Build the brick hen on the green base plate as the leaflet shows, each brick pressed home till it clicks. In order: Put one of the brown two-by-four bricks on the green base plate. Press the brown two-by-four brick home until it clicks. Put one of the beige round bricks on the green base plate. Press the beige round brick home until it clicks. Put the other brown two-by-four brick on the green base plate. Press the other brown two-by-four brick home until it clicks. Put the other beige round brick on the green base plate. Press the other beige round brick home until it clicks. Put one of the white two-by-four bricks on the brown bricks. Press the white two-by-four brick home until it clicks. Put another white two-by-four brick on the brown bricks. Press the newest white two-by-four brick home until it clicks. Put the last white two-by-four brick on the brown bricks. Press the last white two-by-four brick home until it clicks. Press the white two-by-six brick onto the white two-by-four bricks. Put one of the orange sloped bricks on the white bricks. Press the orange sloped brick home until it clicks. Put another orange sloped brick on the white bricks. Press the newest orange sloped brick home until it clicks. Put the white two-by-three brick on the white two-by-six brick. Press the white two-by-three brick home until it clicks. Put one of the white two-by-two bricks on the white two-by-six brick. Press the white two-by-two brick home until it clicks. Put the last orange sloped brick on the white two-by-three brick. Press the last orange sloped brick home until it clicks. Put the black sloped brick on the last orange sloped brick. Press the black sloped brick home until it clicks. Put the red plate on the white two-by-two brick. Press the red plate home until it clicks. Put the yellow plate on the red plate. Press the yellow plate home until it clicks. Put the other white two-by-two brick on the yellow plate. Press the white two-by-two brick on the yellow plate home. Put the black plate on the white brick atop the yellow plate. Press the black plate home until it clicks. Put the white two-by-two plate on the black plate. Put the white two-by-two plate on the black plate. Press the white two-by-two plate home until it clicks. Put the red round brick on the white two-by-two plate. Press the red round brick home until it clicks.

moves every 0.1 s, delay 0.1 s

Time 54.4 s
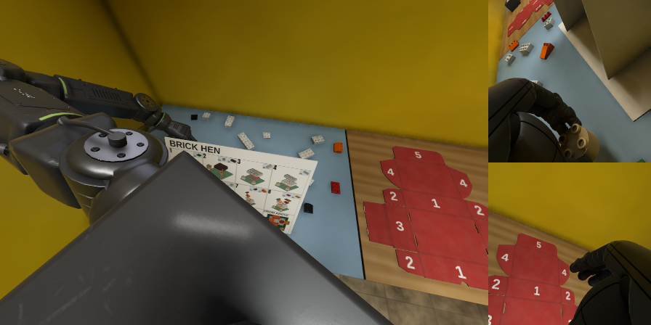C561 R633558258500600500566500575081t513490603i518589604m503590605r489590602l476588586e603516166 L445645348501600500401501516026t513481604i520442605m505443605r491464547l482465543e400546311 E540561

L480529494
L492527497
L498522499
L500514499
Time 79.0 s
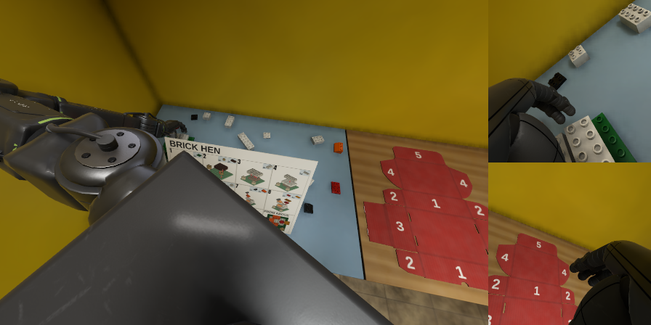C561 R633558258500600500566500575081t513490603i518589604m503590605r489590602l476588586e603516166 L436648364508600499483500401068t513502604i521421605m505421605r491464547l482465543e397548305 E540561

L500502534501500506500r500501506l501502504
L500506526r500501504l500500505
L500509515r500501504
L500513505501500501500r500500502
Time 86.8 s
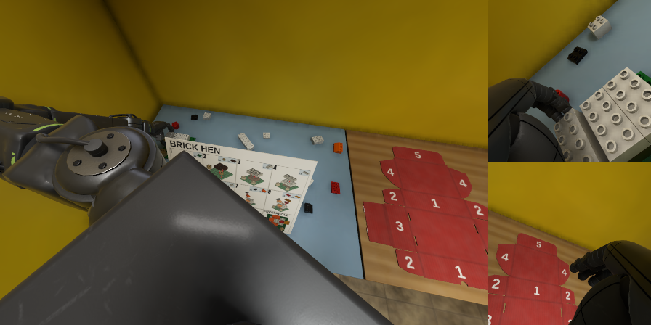C561 R633559258500600500566500575081t513490603i518589604m503590605r489590602l476588586e603516166 L421653366504600499483500401059t513495605i520424605m505424605r491465547l482465543e394553300 E540561

L504498498501500507500
L507498498502501513500
L507498498502501512500
hold
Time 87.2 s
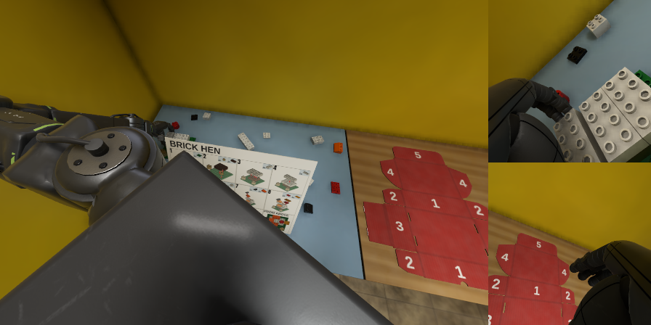C561 R633559258500600500566500575081t513490603i518589604m503590605r489590602l476588586e603516166 L422652365496600501482500402059t513495605i520424605m505424605r491465547l482465543e394552300 E540561

hold
hold
hold
hold
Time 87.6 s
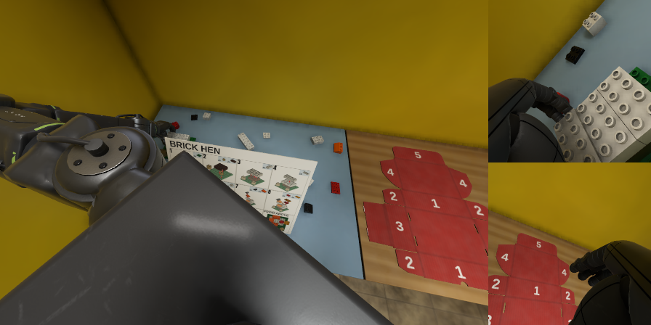C561 R633559258500600500566500575081t513490603i518589604m503590605r489590602l476588586e603516166 L423652365491600501482500402059t513495605i520424605m505424605r491465547l482465543e395552300 E540561

hold
hold
L499500499500500499500
L499500499499499497500
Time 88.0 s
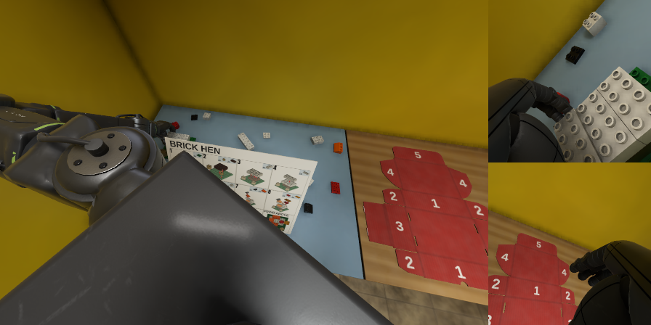C561 R633559258500600500566500575081t513490603i518589604m503590605r489590602l476588586e603516166 L423652365491600501482500402059t513495605i520424605m505424605r491465547l482465543e394552301 E540561

hold
hold
L500502499500500499500
L500505499
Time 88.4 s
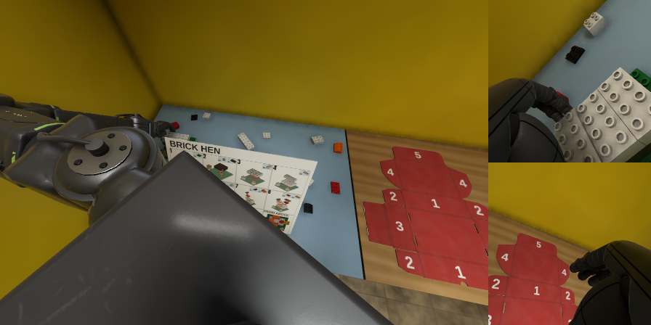C561 R633559258500600500566500575081t513490603i518589604m503590605r489590602l476588586e603516166 L422652365494600500483499402059t513495605i520424605m505424605r491465547l482465543e394552301 E540561

L500505499
hold
hold
hold
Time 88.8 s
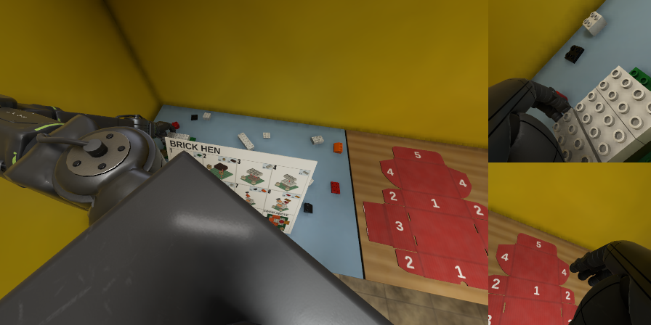C561 R633559258500600500566500575081t513490603i518589604m503590605r489590602l476588586e603516167 L422653366494600501483500402059t512495605i519424605m505423605r491465547l482465543e394553301 E540561

hold
Lt501493500i500504500m500504500
L500501500t501500500i500500501m500501500
Lt500501500i500499500m500499500
L500497500t500501500i500498500m500498500
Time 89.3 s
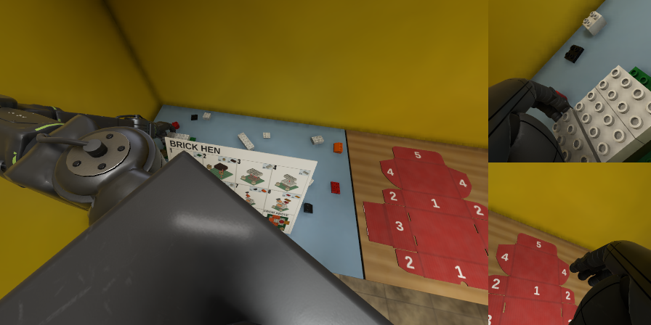C561 R633559258500600500566500575081t513490603i518589604m503590605r489590602l476588586e603516166 L422653365494600501483500402061t512496604i519423606m505423605r491465547l482465543e395553301 E540561

L499486499t500502500i500498500m500497500
L500475501t500502500i500497500m500497500
L502477510500500498500t500507500i500496500m500496500r500500502l500500502
L506486521500500496500t500506500r500501503l500501503
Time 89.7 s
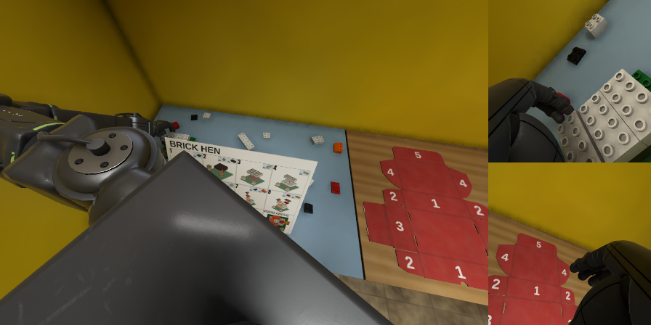C561 R633559258500600500566500575081t513490603i518589604m503590605r489590602l476588586e603516166 L422649366494600500483499402067t512499604i519420605m505420605r491465547l482465543e394549300 E540561

L509497530500500494500r500501506l500502505
L510502533500500494500
L507506525l500500502
L504508514r500500502l501500501
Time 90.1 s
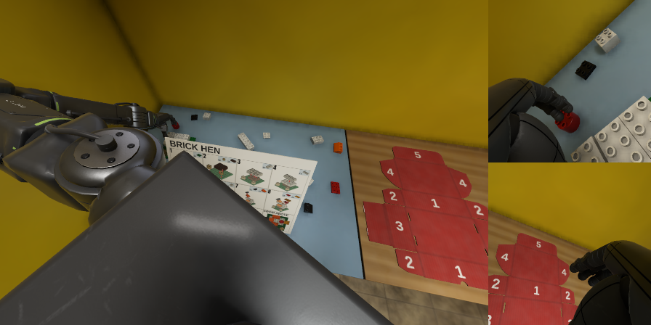C561 R633559258500600500566500575081t513490603i518589604m503590605r489590602l476588586e603516166 L425648373499600500483500402075t512504604i519417605m505417605r491466552l481467548e397549306 E540561

L502513504500500499500l501500501
L501516500r500500502
L500517498t501497501l500500501
L498516498l500500501
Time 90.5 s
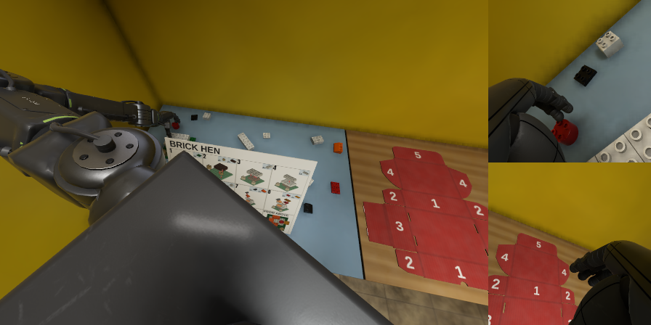C561 R633559258500600500566500575081t513490603i518589604m503590605r489590602l476588586e603516167 L426650377502600500483500402078t511508604i519417605m505417605r491466554l482467549e399551311 E540561

L495516497t505494502
L491511497t510491503
L486491494t514486505
L484471489t517481506
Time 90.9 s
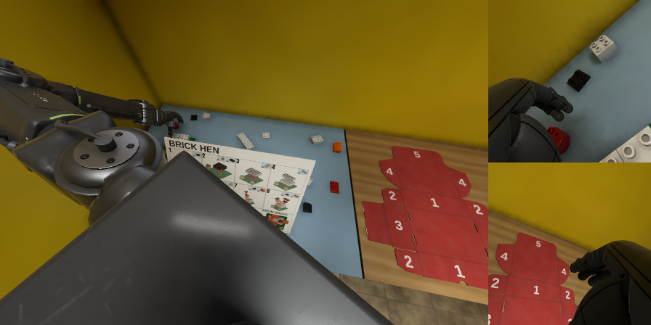C561 R633559259500600500566500575081t513490603i518589604m503590605r489590602l476588586e603516167 L429652379503600497482498402081t502516600i519417605m505417605r491466555l482467550e400551315 E540561

L482468478t517481505
L488473475
L491485474t498502500
Lt494507499
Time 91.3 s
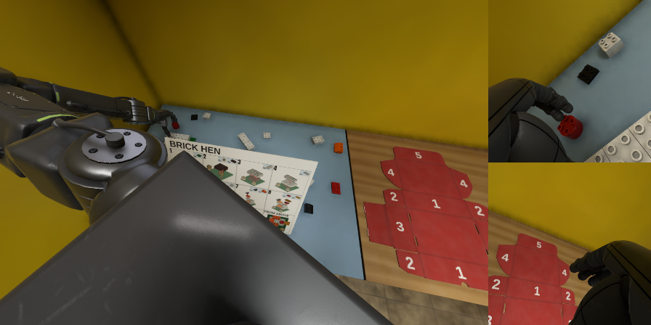C561 R633559258500600500566500575081t513490603i518589604m503590605r489590602l476588586e603516166 L424644372501600499483499402067t520496606i519417605m505417605r491466555l482467550e396545303 E540561

Lt494507499
Lt496504499
hold
hold
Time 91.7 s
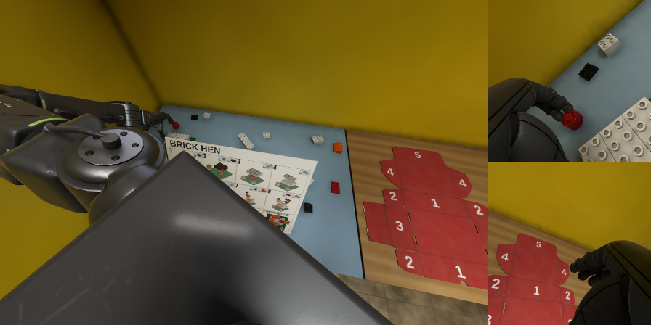C561 R633559258500600500566500575081t513490603i518589604m503590605r489590602l476588586e603516166 L423644369501600500483500402074t513503605i519417605m505417605r491466555l482467550e395545301 E540561

L524499498500508500500t500498500i500503500m500503500
L549498497501515500500t500492500i500508500m500509500
L569498496501521500500t500488500i500512500m500512500
L577498496501523500500t500497500i501500500m500501500
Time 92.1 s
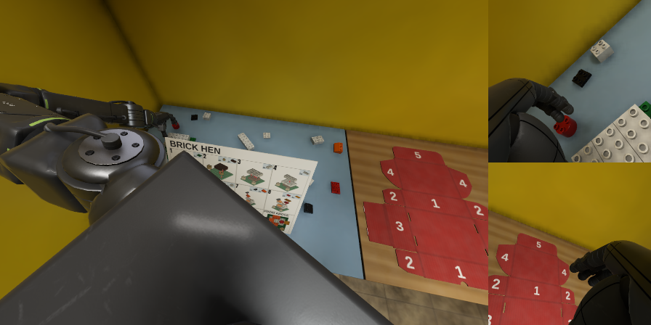C561 R633559258500600500566500575081t513490603i518589604m503590605r489590602l476588586e604516166 L429643369501600500477500403068t513501605i519421605m505421605r491466555l482467550e396545303 E540561

L580498496500523500500t500495500i500502500m500503500r500500499l501500499
L580498495500524500500t500499500i500502500m500502500r500501500l501500500
L580498495500524499500t500497500i500504500m500505500
L580499495500524499500t500497500i500504500r500500501
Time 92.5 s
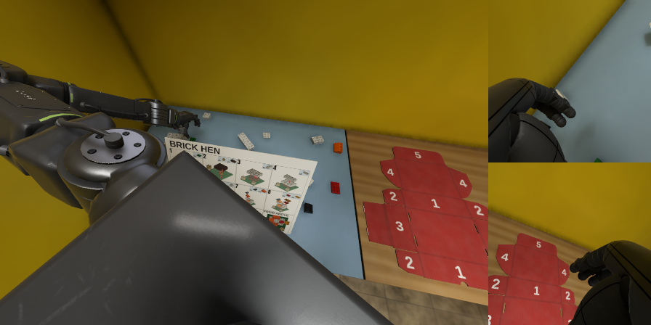C561 R633559258500600500566500575081t513490603i518589604m503590605r489590602l476588586e603516166 L456643368501600500450500413054t513494605i520427606m505428605r491466555l482467550e402548315 E540561

L580500495500524499500i500501500
L580502495501524499500t500492500i500503500m500504500r500499498l500500499
L579507495501523500500t500501500i500499500m500501500r501500500l500500501
L577512495501523500500t500496500i500503500m500503500r500500499l500500499
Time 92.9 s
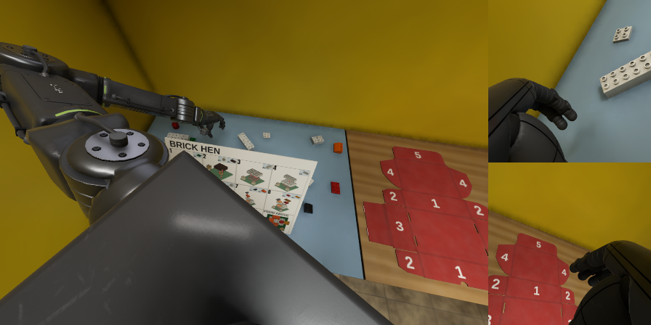C561 R633559258500600500566500575081t513490603i518589604m503590605r489590602l476588586e603516166 L481644366501600500430501429046t513489605i520430606m505431605r491466555l482467549e412555327 E540561

L569516495500520500500t500503500i500501500m500499500r500500501l500500501
L557517496500517499500e542519530
L538512497500511499500e530512520
hold
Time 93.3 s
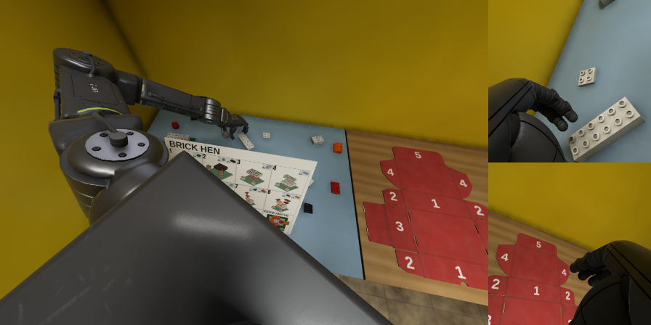C561 R633559258500600500566500575081t513490603i518589604m503590605r489590602l476588586e603516166 L502649365501600499416501446047t513490605i520431606m505431605r492466555l482467550e424562337 E540561

L507502499
hold
hold
hold
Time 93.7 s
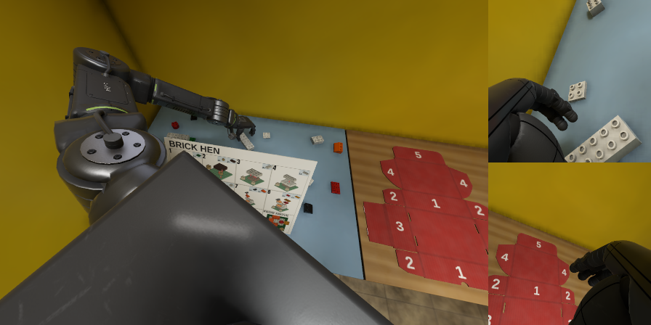C561 R633559258500600500566500575081t513490603i518589604m503590605r489590602l476588586e603516166 L506649364501600499414501448048t513491605i520431606m505431605r492466555l482467550e426562338 E540561

L501509502t500498500i500503500m500503500
L501518504t500496500i500505500m500505500
L501525504
L500527502t500496500i500505500m500505500
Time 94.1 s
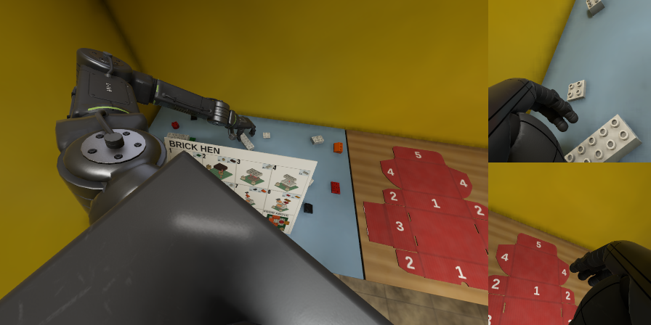C561 R633559258500600500566500575081t513490603i518589604m503590605r489590602l476588586e603516166 L506653365502600499414501448042t513489605i520434606m505434605r492466555l482467550e428564339 E540561

L500522500t500495500i500506500m500505500
L499516500i500506500m500505500
L500509499t500495500i500506500m501505500
Lt500495500i500506500m501505500
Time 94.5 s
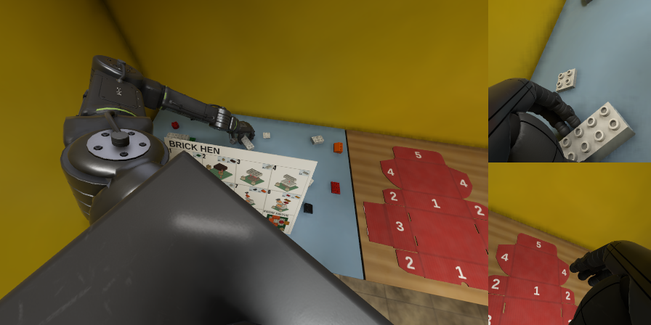C561 R633559258500600500566500575081t513490603i518589604m503590605r489590602l476588586e603516166 L506659366502600499414501448032t513484605i520440606m505440605r492466555l482467550e430567339 E540561

Lt500499500i500501500m500505500
Lt500495499i500503499m500501499
Lt501490498i500505499m499503499r500500498l500500498
Lt501485497i499507498m500504498l501500498
L499500500t501486497m500505498r500500497
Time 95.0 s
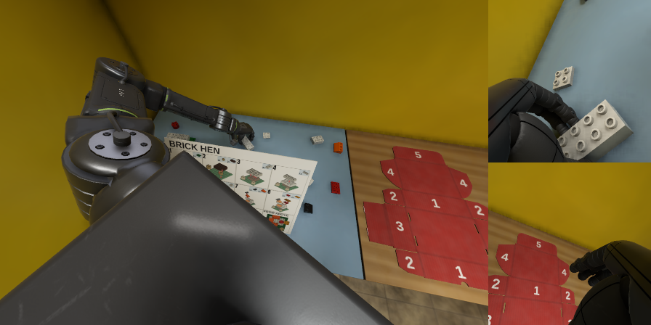C561 R633559258500600500566500575081t513490603i518589604m503590605r489590602l476588586e603516166 L506660366502600499414501448028t513482605i520443606m505442605r492466554l482467549e431568339 E540561

Lt501486497i499508498m500506498l501500498
Lr500500498
Lr500500498l500500498
hold
Lr500500498l500500498
hold
L499500500r500500498l500499498
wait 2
L499486499r500499499l500499499
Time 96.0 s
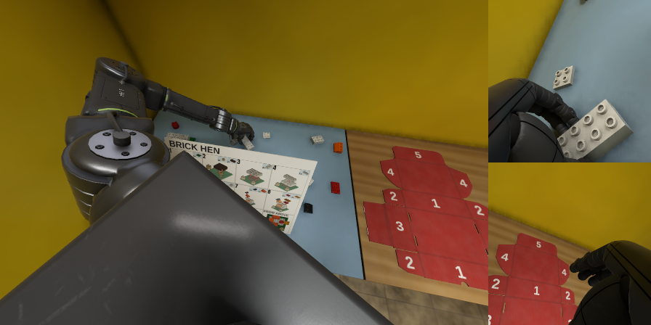C561 R633559258500600500566500575081t513490603i518589604m503590605r489590602l476588586e603516166 L506660366502600499414501448027t513482605i520443606m505442605r492466549l482466544e431568340 E540561

L496471499
L480461498500495500500
L461460496500489500500
L443467496500484500500t502486497r499499499
